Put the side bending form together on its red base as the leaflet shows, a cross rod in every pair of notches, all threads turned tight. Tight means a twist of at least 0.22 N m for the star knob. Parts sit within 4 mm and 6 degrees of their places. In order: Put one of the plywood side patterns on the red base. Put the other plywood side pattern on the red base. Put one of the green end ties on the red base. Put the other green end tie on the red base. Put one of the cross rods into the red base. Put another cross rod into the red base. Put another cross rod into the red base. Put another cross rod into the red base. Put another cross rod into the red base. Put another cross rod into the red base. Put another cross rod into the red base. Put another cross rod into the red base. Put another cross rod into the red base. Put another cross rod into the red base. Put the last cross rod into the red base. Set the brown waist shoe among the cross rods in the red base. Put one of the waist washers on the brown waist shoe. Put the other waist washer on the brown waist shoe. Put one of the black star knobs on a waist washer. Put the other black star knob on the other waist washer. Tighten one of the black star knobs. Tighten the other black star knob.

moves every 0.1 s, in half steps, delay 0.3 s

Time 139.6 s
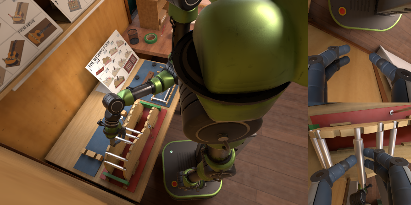C556 R436705334500600501537499593009t500487644i512514646m488514646e513660399 L532797292500600500600500504034t500526646i512475647m488475647e539658291

R502528509
R503532506
R503534503
R503532503t500516493i500484493m500484493
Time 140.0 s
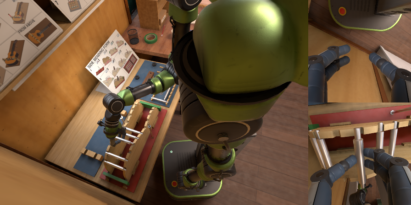C556 R436707335501600500537500593009t500487644i512514646m488514646e513660400 L532797292500600500600500504034t500526646i512475647m488475647e539658291

R501522501t500506498i500494498m500494498
Rt500499500i500501500m500501500
Rt500498500i500502500m500502500
Rt500497500i500503500m500503500
